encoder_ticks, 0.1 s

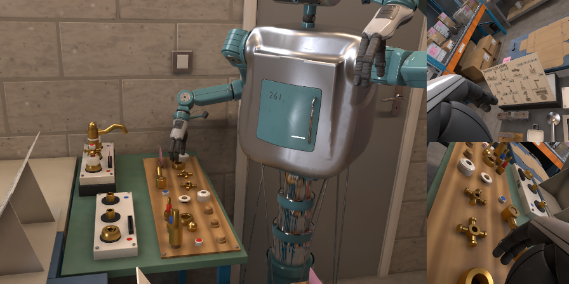R joints -53 10 57 108 86 -68 -79, 63 -481 53, 0 0 -100, 94 33 0, 59, tips 15 10 125, 21 84 125, 4 84 125. L joints 101 65 -49 116 86 -108 46, 401 318 530, 0 0 -100, -100 0 0, 96, tips 15 12 123, 21 -106 124, 4 -106 125. Torso joints 405. Base. Camera 1289 598 696, -75 -56 -34, -61 79 3
1448,2158,2691,3274,3031,1277,1151,59,15,10,125,21,84,125,4,84,125,3203,2790,1492,3372,3023,819,2574,96,15,12,123,21,-106,124,4,-106,125,405,0,0,2048

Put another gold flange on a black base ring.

1453,2159,2685,3264,3029,1279,1142,59,15,10,124,21,84,125,5,84,125,3203,2790,1492,3372,3023,819,2574,96,15,12,123,21,-106,124,4,-106,125,405,0,0,2048
